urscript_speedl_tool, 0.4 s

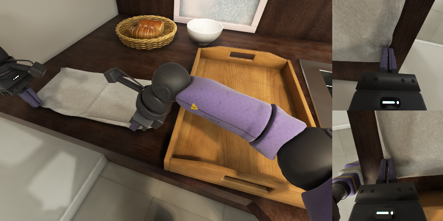R -75 329 245, -47 87 16, 33 0 94, 4. L -366 331 326, 17 98 -4, -26 1 -97, 2. Camera 349, 0 75 66, 100 0 0

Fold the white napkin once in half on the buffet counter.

speedl(in_tool([0.002, -0.020, -0.003, 0.00, 0.00, 0.00]), a=5) # right
rq_move(136) # right
speedl(in_tool([0.000, 0.000, 0.000, 0.00, 0.00, 0.00]), a=5) # left
rq_move(255) # left
